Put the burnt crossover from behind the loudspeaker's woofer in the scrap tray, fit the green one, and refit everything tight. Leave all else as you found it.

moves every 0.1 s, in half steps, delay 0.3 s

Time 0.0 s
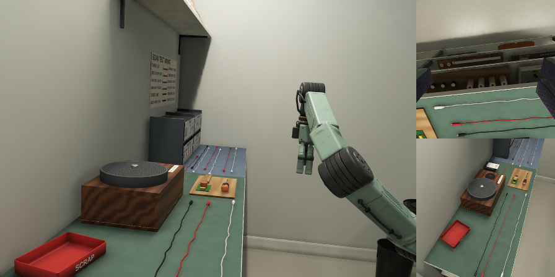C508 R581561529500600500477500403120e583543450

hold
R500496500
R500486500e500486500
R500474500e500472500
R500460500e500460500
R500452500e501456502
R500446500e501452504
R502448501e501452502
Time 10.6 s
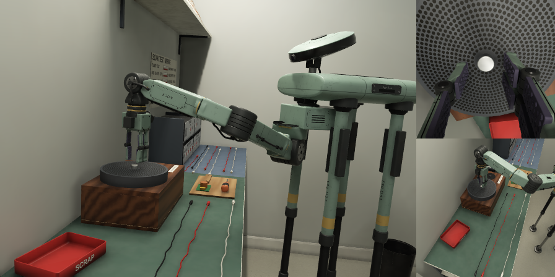C508 R441563543500600500588500453043e525526522

hold
hold
R500500500500500500470
hold
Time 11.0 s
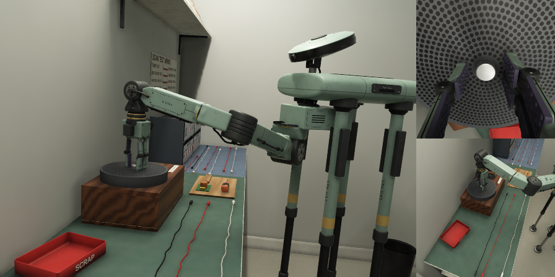C508 R441569543500600500588500453043e526529520

hold
hold
hold
hold
hold
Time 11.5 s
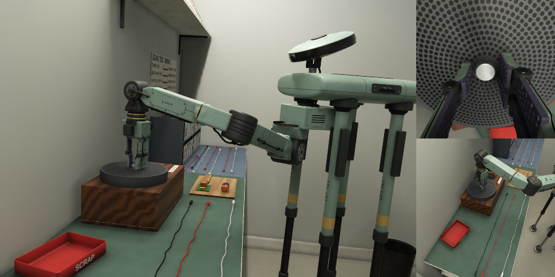C508 R441569543500600500588500453023e526529520

hold
hold
hold
hold
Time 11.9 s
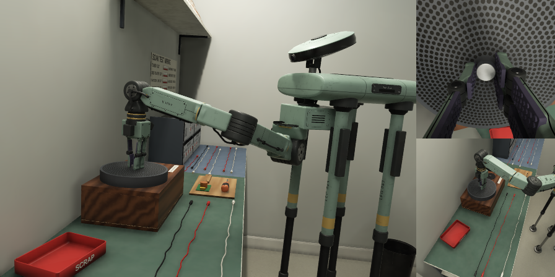C508 R441569543500600500588500453022e526529520

hold
R502500499
R507500498
R510500494
R514500493
R519500491
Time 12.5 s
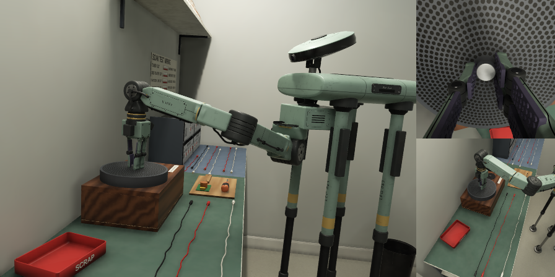C508 R441569543500600500588500453022e526529520

R522500489501500498500
R526500486
R531500486
R502498499500500500500
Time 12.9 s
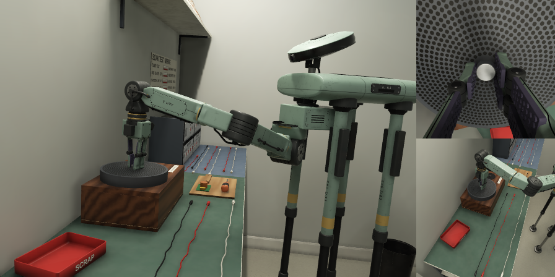C508 R441569543498600500588502453022e527529519

R502498501499500498500
hold
R503498497499500498500
hold
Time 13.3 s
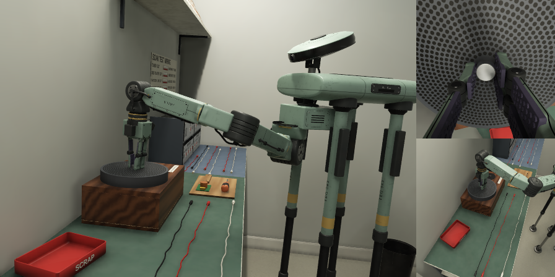C508 R441569543498600500588502453022e527530519

hold
R505500495499500496500
R510500494
R513500491
R515500490
R520500489
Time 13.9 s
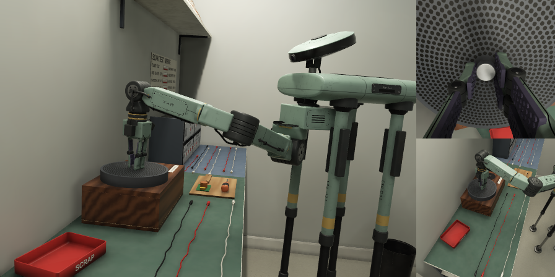C508 R441569543498600501588502453022e527529519

R524500488
R529500485
R534500482
R539500479
